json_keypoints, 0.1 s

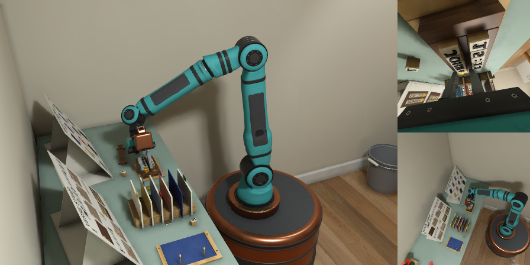R 605 -12 45, 5 70 -72, -100 7 0, 26. Camera 983 1247 960, -38 -78 -50, -90 44 -1
{"arm": {"points": [599.4, -95.6, 130.9, 628.3, -13.6, 45.1, 582.3, -10.2, 45.2]}}

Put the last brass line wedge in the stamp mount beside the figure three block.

{"arm": {"points": [599.8, -96.0, 139.8, 632.7, -14.4, 53.9, 578.7, -10.4, 54.0]}}
